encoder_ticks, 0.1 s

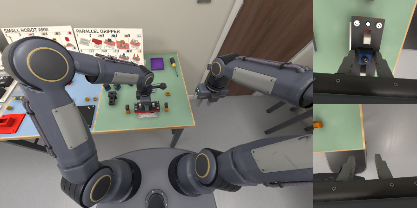R joints 13 1 16 119 -23 63 14, 337 -249 172, 0 0 -100, 0 -100 0, 40. L joints -25 39 7 105 -28 51 -39, 406 22 78, 0 0 -100, -100 -1 0, 40. Torso joints 431. Base. Head -4 58. Camera 41 -6 671, 53 -4 -85, -7 -100 0
2196,2063,2234,3405,1786,2760,2212,40,1768,2490,2122,3242,1727,2623,1607,40,431,0,0,2048,2002,2709

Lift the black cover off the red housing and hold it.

2196,2064,2234,3405,1786,2760,2212,40,1768,2490,2123,3242,1727,2623,1607,0,431,0,0,2048,2001,2709
